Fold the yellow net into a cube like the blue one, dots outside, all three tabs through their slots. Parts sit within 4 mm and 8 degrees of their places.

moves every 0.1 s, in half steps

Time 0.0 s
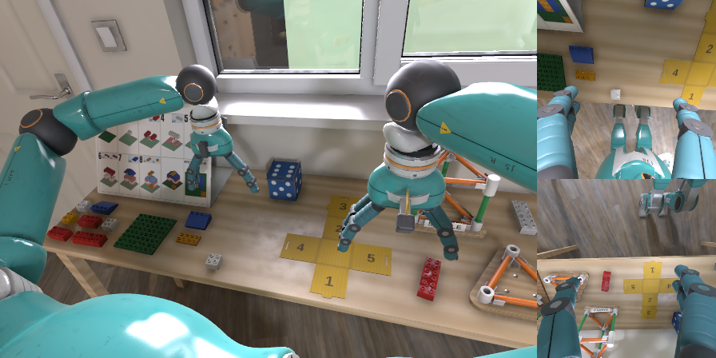C538 R533599331499600500404499527126t500425646i512574647m488574647e565545263 L460612395500600500596500473126t500575645i512426647m488426647e386567388

hold
hold
R494502502500498504500
R486502503501498510500e502502500
R480504505503496514500e502504498
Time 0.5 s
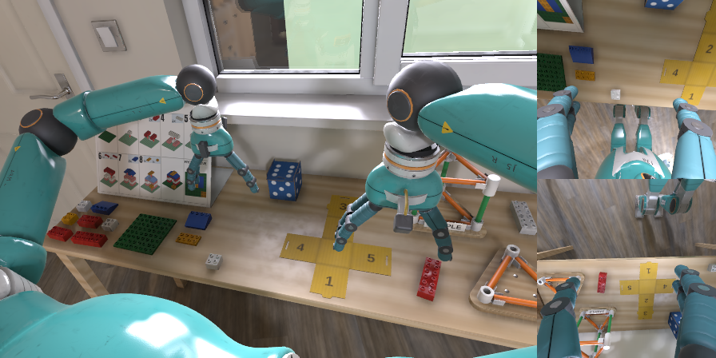C538 R531599332494600500403494525126t500425646i512574647m488574647e565546263 L460612395500600500596500473126t500575645i512426647m488426647e386567388

R470504506503494520500e506506500
R459504510505494526500e508510500
R453500514506494532500e508510500
R447496515508492538500e510514501
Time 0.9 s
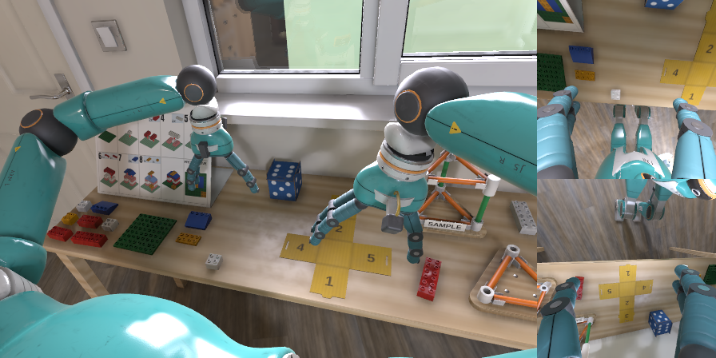C538 R521599334473596504406473520126t500425646i512574647m488574647e567547263 L460612395500600500596500473126t500575645i512426647m488426647e386567388

R441490519510494543500e514516501
R437482525514496547500e514518503
R434472529515498551500e514518503
R436462535517502555500e516520503
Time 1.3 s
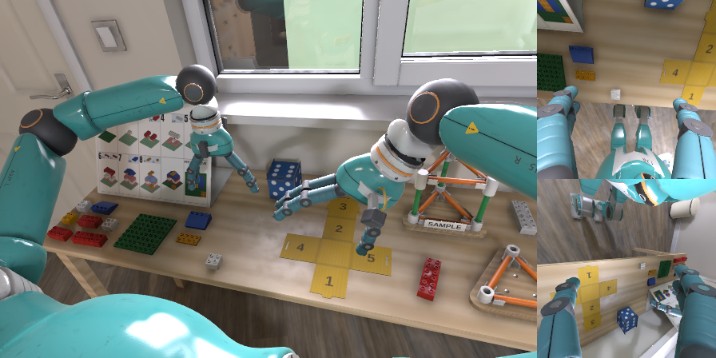C538 R506594340440579512422439514126t500425646i512574647m488574647e570551264 L460612395500600500596500473126t500575645i512426647m488426647e386567388

R444452543519506557500e518522503
R451444549519512557500e518524505
R465438558519518559500e518526505
R480432567519524559500e518528507
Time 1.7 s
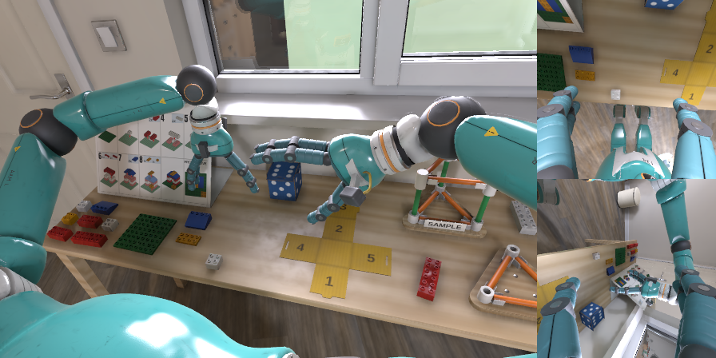C538 R497580352415544530457410510126t500425646i512574647m488574647e573556265 L460612395500600500596500473126t500575645i512426647m488426647e386567388

R500432574517532557500e518528507
R518440581515538553500e518528509
R535454586509542549500e517530513
R553472589504546542500e517532515
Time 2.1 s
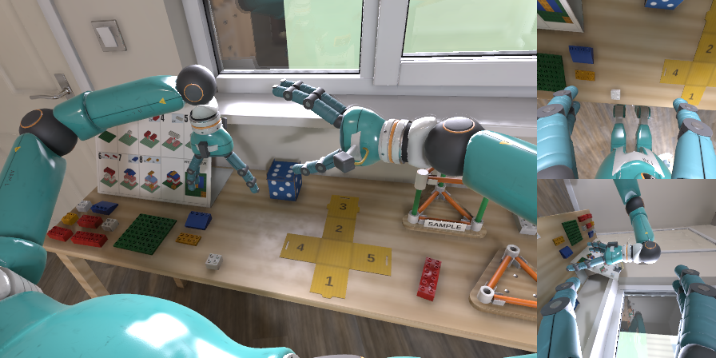C538 R503568371418508557496400508126t500425646i512574647m488574647e577562267 L460612395500600500596500473126t500575645i512426647m488426647e386567388

R567494590496550538500e517532515
R574520584488550531500
R576550578479550523500
R572576568469546516500
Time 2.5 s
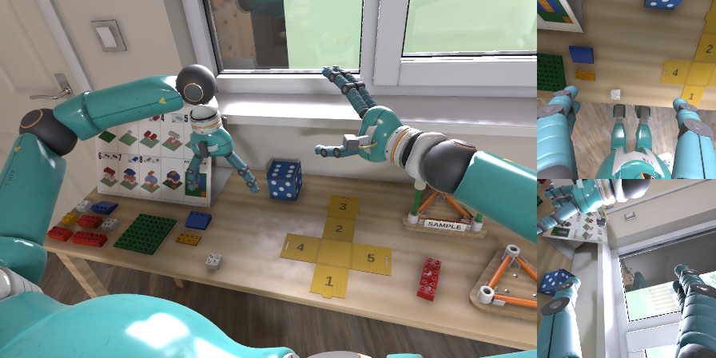C538 R520575389444503583521404517126t500425646i512574647m488574647e581569271 L460612395500600500596500473126t500575645i512426647m488426647e386567388

R563600555459540510500
R548616539456534500500
R527622521450520489500
R504616504451506479500
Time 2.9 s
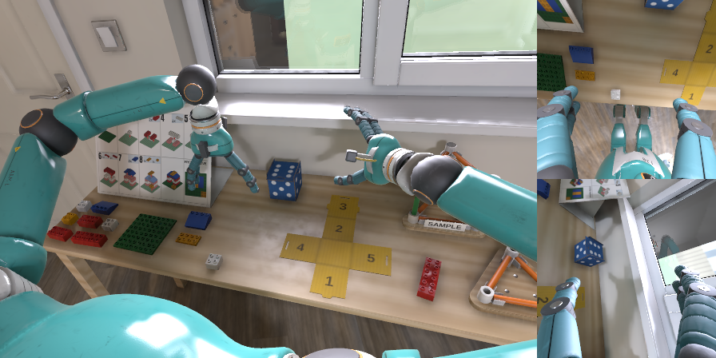C538 R529601396462534586524414544126t500425646i512574647m488574647e584577278 L460612395500600500596500473126t500575645i512426647m488426647e386567388

R482598491458492470500e506530546
R471576482462480464500e501522552
R465550478468472460500e499510550
R465532474474466461500e495508552
